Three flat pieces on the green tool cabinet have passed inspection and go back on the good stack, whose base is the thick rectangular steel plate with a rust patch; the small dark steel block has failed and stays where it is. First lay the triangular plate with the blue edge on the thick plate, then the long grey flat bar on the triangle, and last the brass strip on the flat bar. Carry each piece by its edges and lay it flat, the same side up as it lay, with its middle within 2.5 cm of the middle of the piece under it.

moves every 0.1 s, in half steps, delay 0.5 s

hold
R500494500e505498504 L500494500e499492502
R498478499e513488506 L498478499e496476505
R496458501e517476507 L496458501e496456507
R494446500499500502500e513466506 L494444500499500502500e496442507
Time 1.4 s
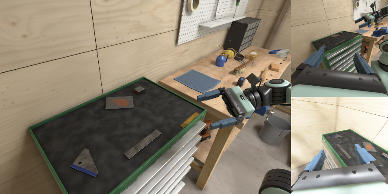C536 R549587351405530486477470593094e639552295 L522589245483516597594532511094e601551188

R494444500e506464502 L494442500e496438507
R498454499500500500500e499466496 L498452499e494440507
R504470499e497476495 L504472499501500498500e496454505
R506488500501500498500e499488496 L506492500e499474504
hold
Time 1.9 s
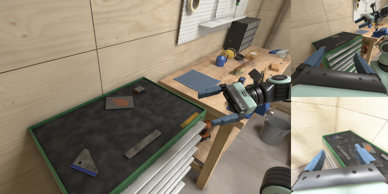C536 R548581351405529486477470593094e641549296 L521582245483516597594532511094e601545189

hold
hold
hold
hold
R496500501
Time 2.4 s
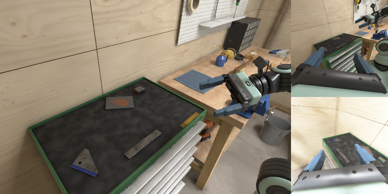C536 R548575351406530486477470593094e641544295 L521577244483516597594532512094e600536190

R496500505501502498500
R490498514502504499500
R477496523503506497500
R464496534505508495500
R450494544508510494500
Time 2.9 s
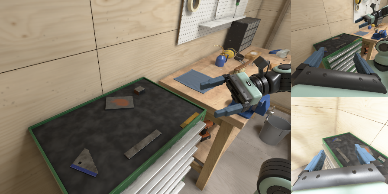C536 R548574351405530486477470593094e641544295 L521576244483516597594532511094e600537190

R439492554510514493500e468478541
R426490558512516493500
R412488563514518494500
R397486563514518494500
R381486562516518496500
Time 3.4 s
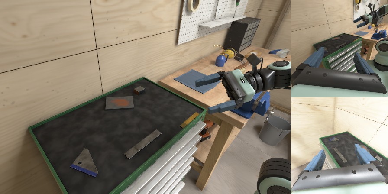C536 R543574357406533492481468593094e637541299 L522576244483516597594532511094e600537190

R368486557515520498500
R358488550515520500500
R348488539512520503500
R339492526509520505500
R333498510504522507500
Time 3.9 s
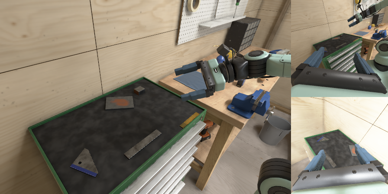C536 R523571370408538507490459591094e625535310 L522576244483516597594532512094e600537190

R333504495500524508500
R336514479495524509500
R344522465492524508500
R355532454486524506500
R369544443481526503500
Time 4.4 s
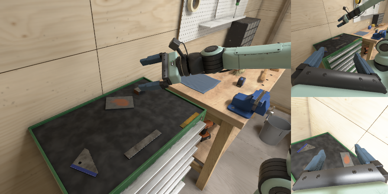C536 R489570378410536524504452588094e605533326 L522576244483516597594532512094e600537190

R385558435475528499500e380550537
R404570428470530496500e385558532
R424580431465532492500e391564528
R442586434459536491500e398566517
R458590441455540490500e404568511
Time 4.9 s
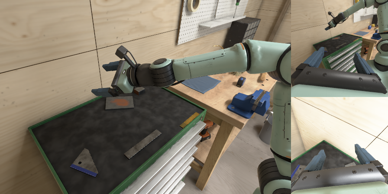C536 R456576371414534537522460589094e579538339 L522576245483516597594532512094e600537190

R476592446453544489500e411570506
R492596448454544485500e421570501 L500500500
R504596449457542482500e428568497
R512592449460540479500e436566493
R520584451465538478500e444562491
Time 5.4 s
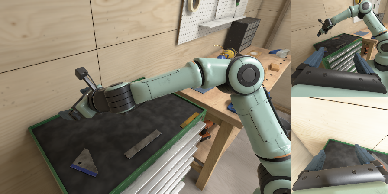C536 R439593356427551546544483588094e555552344 L522576245483516597594532512094e600537190

R524578453469534477500e453558491
R527570456473528478500e461552491
R527560462479524480500e467544491
R525548470482520483500e474536491
R520536474487516486500e479528492
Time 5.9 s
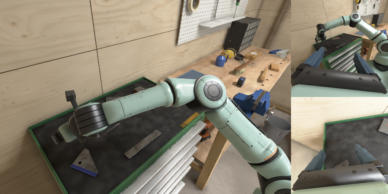C536 R440615344454576545571502570094e539567343 L522576245483516597594532512094e600537190

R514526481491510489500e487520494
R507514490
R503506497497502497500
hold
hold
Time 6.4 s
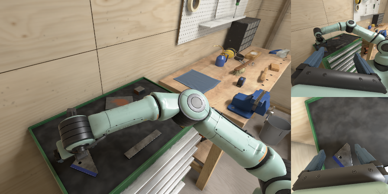C536 R445626337471587539582501558094e532577341 L522576245483516597594532511094e600537190

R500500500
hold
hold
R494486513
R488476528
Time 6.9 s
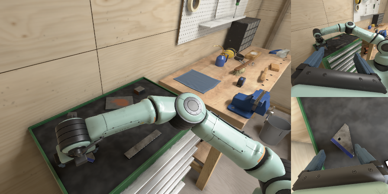C536 R446628335475589538583500556094e531578341 L522576245483516597594532511094e600537190

R475478551502496501500
R467494568502494501500
R467512566
R474522549
R487518525
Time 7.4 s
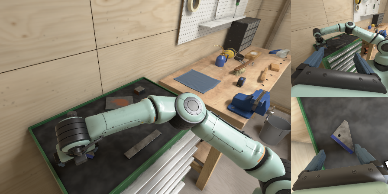C536 R445626337475589538583500556094e531578340 L522576245483516597594532511094e600537190

hold
R499502502
R500500500500498500500
hold
hold
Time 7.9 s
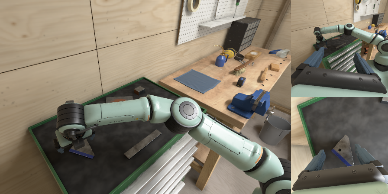C536 R439628349474589537582500558094e528582340 L522576245483516597594532511094e600537190

hold
R497504503
R496508505
R496512507500498500500
R498510508
R497510510
R498512508500498500500
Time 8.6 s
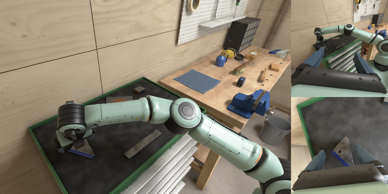C536 R439628349473589537581500559094e528582340 L522576245483516597594532511094e600537190

R499514504
R499514502
R498514499
R500514500
R501514498
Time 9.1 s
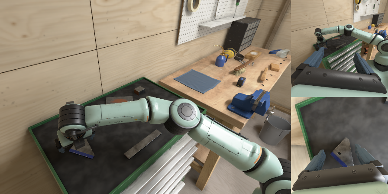C536 R439630351473589537580500559094e528584341 L522576245483516597594532511094e600537190

R500514500
R500500500
hold
hold
hold
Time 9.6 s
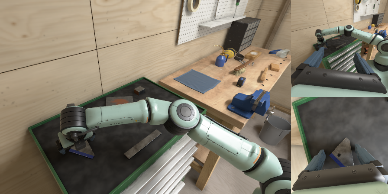C536 R438633351473589537580500560094e528585342 L522576245483516597594532511094e600537190

hold
hold
R500500500500500500460
R500500500500500500460
R500500500500500500460
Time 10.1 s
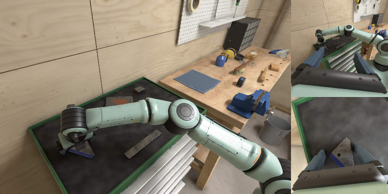C536 R438633351473589537580500560094e528585342 L522576245483516597594532511094e600537190

R500500500500500500490
R500500500500500500490
R500500500500500500490
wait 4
R505480512
R511460528
R521444560
R530444585
R537454608
R541466615
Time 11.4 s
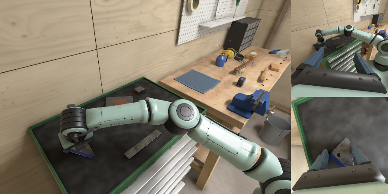C536 R438633351473589537580500560073e528585342 L522576245483516597594532511094e600537190

R542478619
R542484619
R541490621
R543496622
R544504620
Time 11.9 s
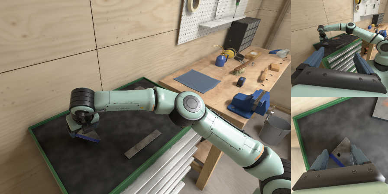C536 R444623367472589537580500560073e535579350 L522576245483516597594532511094e600537190

R542510619
R540520617
R538528610
R533532590
R524530565
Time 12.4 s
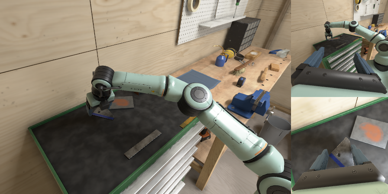C536 R454621397472589537580500560073e542580359 L522576245483516597594532511094e600537190

R513518537
hold
R501500502
hold
hold
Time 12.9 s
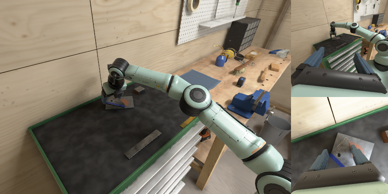C536 R462627419472589537580500560073e544586364 L522576245483516597594532511094e600537190

R500504500
R500510500
R500516500
R499514502
R501510502
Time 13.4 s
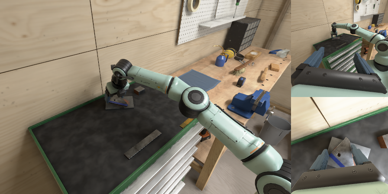C536 R462628421472589537580500560073e544587364 L522576245483516597594532511094e600537190

hold
hold
R501498498
hold
R501500498500498500517
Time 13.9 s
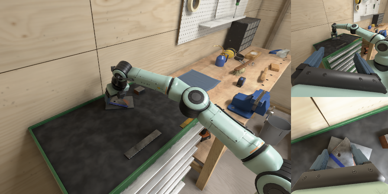C536 R462630421472589537580500560073e544588365 L522576245483516597594532511094e600537190

R500500500
hold
hold
hold
hold
R505484489500496500500
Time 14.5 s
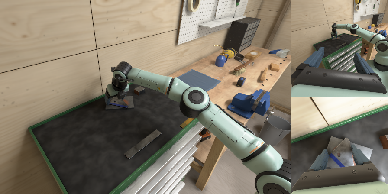C536 R462631421472589537580500560090e545588366 L522576245483516597594532511094e600537190

R513470477500490500500
R523460461500478500500
R531466448500466500497
R533474443498456499500
R531482440499454498500e574464527
R531488442499454498500e564474522
R528490443499454498494
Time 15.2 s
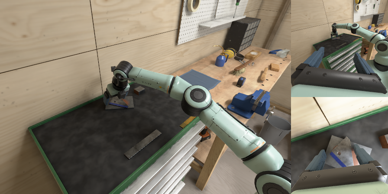C536 R464627418470589535576500565090e550583368 L522576245483516597594532511094e600537190

R529492448498454499500
R527492447498454499496
R529496448498454499500
R527498447499454498495
R528498450499454498500
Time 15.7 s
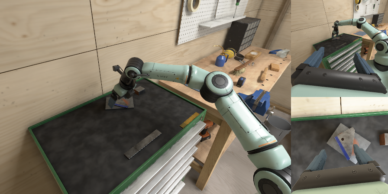C536 R470623406462589525553499585080e566574374 L522576245483516597594532511094e600536190

R528498450499454498496
R528500450498456499500
R528502450500456500496
R528502450501454498500
R529504448501454498497
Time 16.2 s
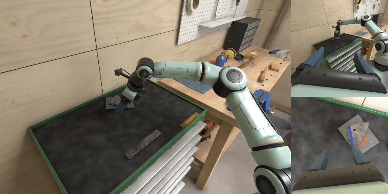C536 R476621395456590509520500598072e576572376 L522576245483516597594532511094e600537190

R531504448499454498500
R531504446499454498500
R533506447499454498500
R532506445501454498500
R534510443501456498500
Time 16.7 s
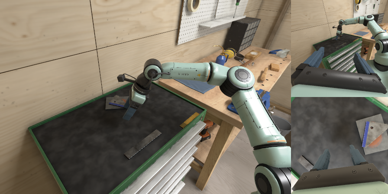C536 R484622382457590493482499598061e583574379 L522576245483516597594532511094e600537190

R537510440501456498497
R540514437500456500500
R543518435500458500500
R539524440500470500500
R533524447
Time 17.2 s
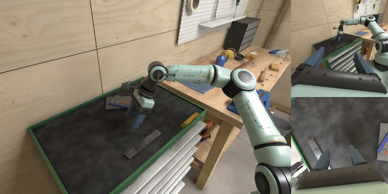C536 R490623372463590480452500588061e587577381 L522576245483516597594532511094e600537190

R522518467
hold
hold
hold
R502510494
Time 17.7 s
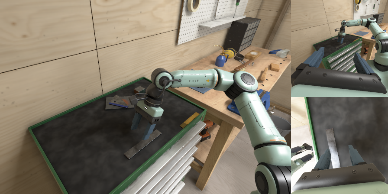C536 R499627357470591470428499570058e591580383 L522576245483516597594532511094e600537190

R505520491
R505526489
R504526493
R501518496
hold
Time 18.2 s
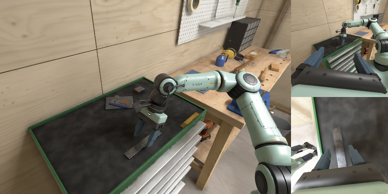C536 R501628355470591470428500570058e592580383 L522576245483516597594532511094e600537190

hold
hold
R496500505
R495500511
hold
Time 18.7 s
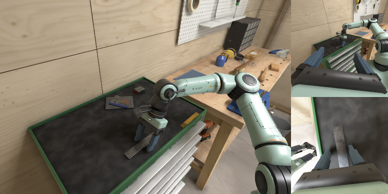C536 R501633353470591470428500570058e593582383 L522576245483516597594532511094e600537190

R498500506
R499500502
hold
hold
R500500500500500500460
R500500500500500500460
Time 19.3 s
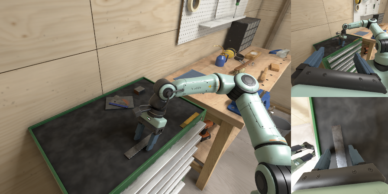C536 R501633355470591470428500570058e592582384 L522576244483516597594532511094e600537190

R500500500500500500460
R500500500501500498471
hold
hold
R500500500500500500500
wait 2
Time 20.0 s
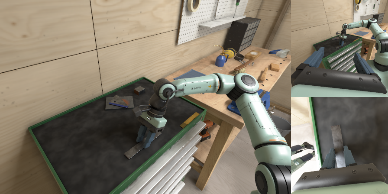C536 R501633355470591470428500570029e592582384 L522576245483516597594532511094e600537190

R492480512500504500500
R484458527500512500500
R472444548500524500500
R465444567500536500500
R460456578500542500500
R457466581499546502500
R457476579499546502500
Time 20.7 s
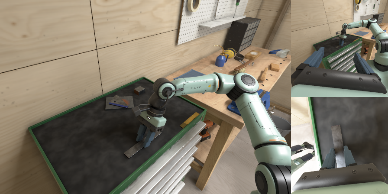C536 R500630357470591471430500572029e591581383 L522576245483516597594532511094e600537190

R460482578502546501500
R460486576502546501500
R461490574502546501500
R462492577500546500500
R462496577500546500500
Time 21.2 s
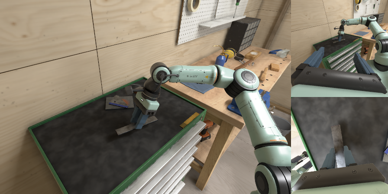C536 R490621374462591482458501591029e588576380 L522576245483516597594532511094e600537190

R462498577500546500500
R462500579502546501500
R461504581502546501500
R460508584502546501500
R456516590500544500500
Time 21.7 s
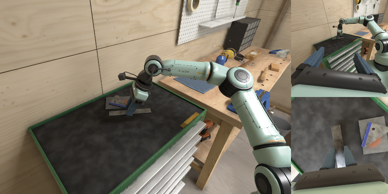C536 R481619391459591496492501600029e580574378 L522576245483516597594532512094e600537190

R454522591500542500500
R459530580500528500500
R468532562502514501500
R482524534
R492512514
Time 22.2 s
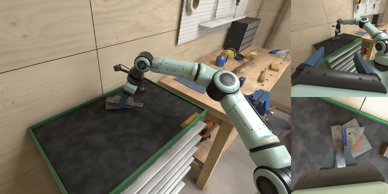C536 R472621410460591511527500596029e566578376 L522576245483516597594532512094e600537190

R499502504
hold
hold
R501504498
R501510498
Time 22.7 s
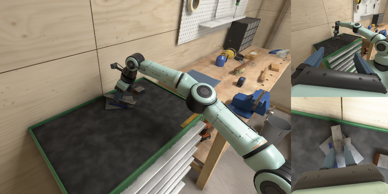C536 R467626420461591515536500593029e551588371 L522576245483516597594532512094e600537190

R501514498
R500514500
hold
hold
hold
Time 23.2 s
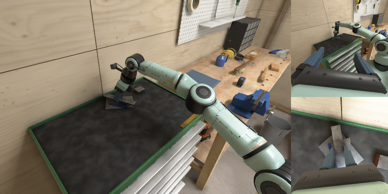C536 R467627420461591515536500593029e551588371 L522576245483516597594532511094e600537190

hold
R500500500500500500516
hold
hold
hold
hold
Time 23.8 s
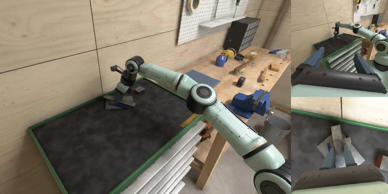C536 R467629420461591515536500593029e552589372 L522576245483516597594532511094e600537190

hold
R518484495500502500500
R536468489
R567460483499506502500
R588464475499510502509
R608474470499514502500
R618480464500518500509e637416499
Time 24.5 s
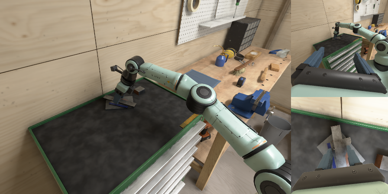C536 R467629420461591515536500593045e553588372 L522576245483516597594532511094e600537190

R625488462500520500500
R627492462500520500511
R627498462499520502500
R627502462499520502508
R618508462500520500500e607464459
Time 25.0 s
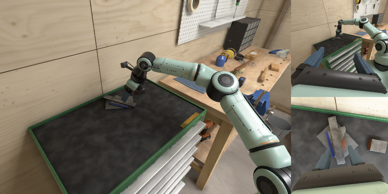C536 R484622416461590518542500591064e579572377 L522576245483516597594532511094e600537190

R607510465500518500500e616534507
R597508471500516500500e626600547
R604506475499516502500e630650563
R615510474501518502500e618674553 Le499500502
R622516472501518502503e606682536
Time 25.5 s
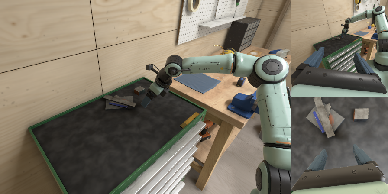C536 R512621407463590525556500583083e605556367 L522576245483516597594532511094e600536190

R618522471501516502500e584676517
R600526476e559650504
R574526481500506500500e540614497
R542520491e518566497
R518510497e504530499
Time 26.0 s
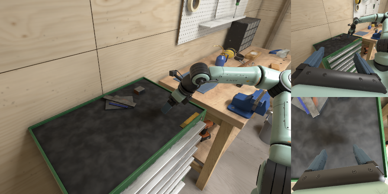C536 R536623400466589529565500576083e632584377 L522576245483516597594532511094e600536190

hold
hold
hold
R502510501
R500520500
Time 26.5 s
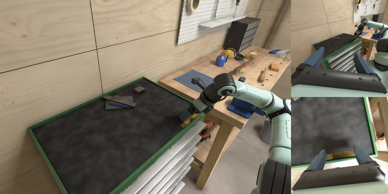C536 R553628395467589532570500572086e641607376 L522576245483516597594532511094e600536190

R500528500
R500526500
R501518498
hold
hold
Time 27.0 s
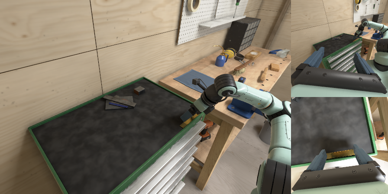C536 R553629395467589532570500571086e641608376 L522576245483516597594532511094e600536190

hold
R496506505499492498500
R493506510499486498500
R489506516500480500500
R486506519500480500500e492520506
